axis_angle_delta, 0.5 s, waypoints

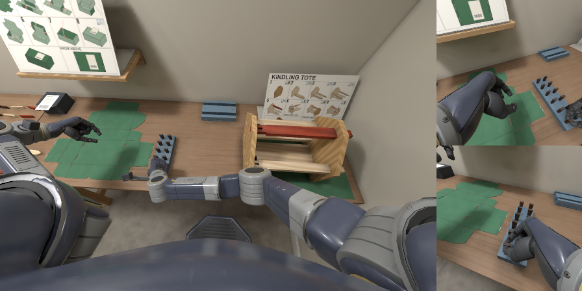R 335 323 923, 0 52 -86, 100 1 0, 0, tips 15 36 124, 16 54 126, 7 43 71, -10 40 63, -21 39 57. L 415 515 1071, 0 -50 -87, -100 0 0, 9, tips 15 -30 125, 15 -63 126, 6 -44 75, -10 -40 66, -22 -39 60. Base. Head 4 60. Camera 99 8 1604, 50 3 -87, 6 -100 0

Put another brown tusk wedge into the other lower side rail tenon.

right position: 0.0 0.0 3.1; rotation: -0.54 0.54 -0.65 0.8; thumb: 0.1 1.0 -0.3; index: 0.2 -1.2 -0.4; middle: 0.0 0.0 -0.6; ring: 0.0 0.1 -0.5; little: 0.0 0.0 -0.3
left position: 0.0 0.0 0.0; thumb: 0.0 0.0 0.0; index: 0.0 0.0 0.0; middle: 0.0 0.0 0.0; ring: 0.0 0.0 0.0; little: 0.0 0.0 0.0
base: 0.0 0.0 0.0
head: -0.2 -0.1
